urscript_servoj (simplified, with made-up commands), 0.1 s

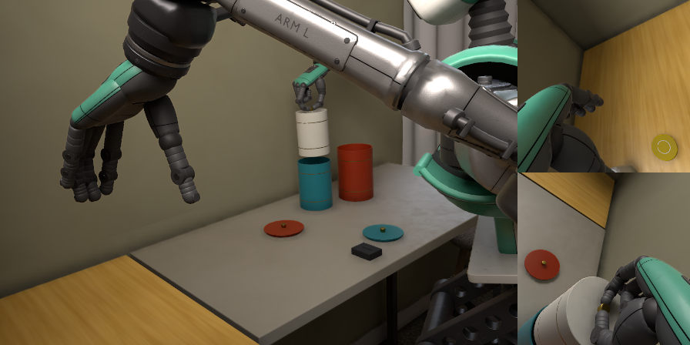R joints 81 67 -43 72 105 -92 -50, 536 -417 285, 3 3 -100, 55 83 4, 1, tips 18 35 107, 19 57 109, 6 45 63, -10 43 56, -22 42 51. L joints 98 111 -58 112 101 -83 4, 356 496 346, -1 0 -100, -100 -1 1, 96, tips 15 12 123, 21 -106 124, 4 -106 125, -13 -107 122, -28 -104 102. Torso joints 222. Base. Camera 24 850 477, 47 -85 -26, -88 -46 -8
right: servoj([1.4102, 1.1609, -0.7473, 1.2578, 1.8270, -1.6120, -0.8721])
right: rq_move(252)
right: set_thumb([0.018, 0.035, 0.107])
right: set_index([0.019, 0.057, 0.109])
right: set_middle([0.006, 0.045, 0.063])
right: set_ring([-0.010, 0.043, 0.056])
right: set_little([-0.022, 0.042, 0.051])
left: servoj([1.7180, 1.9446, -1.0066, 1.9521, 1.7608, -1.4530, 0.0688])
left: rq_move(0)
left: set_thumb([0.015, 0.012, 0.123])
left: set_index([0.021, -0.106, 0.124])
left: set_middle([0.004, -0.106, 0.125])
left: set_ring([-0.013, -0.107, 0.122])
left: set_little([-0.028, -0.104, 0.102])
set_torso([0.222])
set_base([0.000, 0.000, 0.0000])

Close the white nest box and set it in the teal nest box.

right: servoj([1.4138, 1.1604, -0.7468, 1.2602, 1.8262, -1.6148, -0.8680])
right: rq_move(255)
right: set_thumb([0.021, 0.056, 0.093])
right: set_index([0.023, 0.035, 0.092])
right: set_ring([-0.011, 0.043, 0.055])
left: servoj([1.7184, 1.9469, -1.0082, 1.9522, 1.7620, -1.4517, 0.0668])
set_base([0.000, 0.000, -0.0003])
